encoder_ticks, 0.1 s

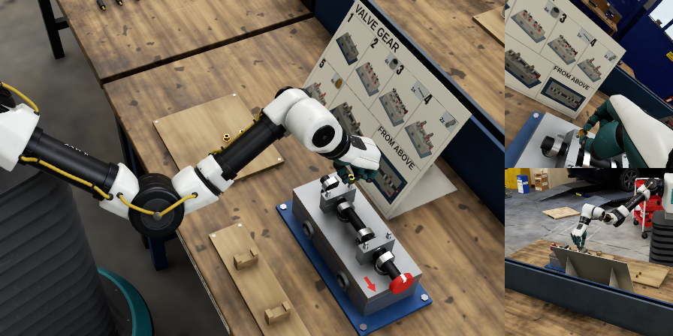R joints 37 40 77 27 -80 13, 553 -547 157, 0 0 -100, 92 -39 0, 2, tips 15 35 124, 16 58 125, 7 45 63, -10 43 56, -22 42 51. Torso joints 401. Base. Camera -161 -1059 1197, 43 48 -76, 75 -66 0
2468,2504,2928,2350,1138,2193,2,15,35,124,16,58,125,7,45,63,-10,43,56,-22,42,51,401,0,0,2048

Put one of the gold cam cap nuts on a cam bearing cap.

2467,2503,2925,2350,1142,2191,0,16,45,121,18,48,121,7,45,63,-10,43,56,-22,42,51,401,0,0,2048
